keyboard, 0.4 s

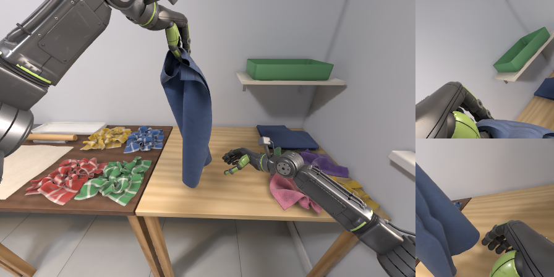R 73 416 473, -82 57 3, 3 -1 100, 61, tips 15 9 124, 21 85 125, 4 85 125, -13 85 122, -27 86 109. L -65 46 522, 21 89 41, -41 46 -79, 2, tips 14 -30 123, 21 -47 125, 7 -48 126, -12 -47 122, -28 -89 109. Base. Head 2 32. Camera 1325, 0 53 85, 100 0 0

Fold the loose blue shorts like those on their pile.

R> a28 r9 q2 x24 thumb 1 26 -3 index 0 -19 -1 middle 0 -12 -1 ring 0 -5 0 little 0 -3 -1 L> x2
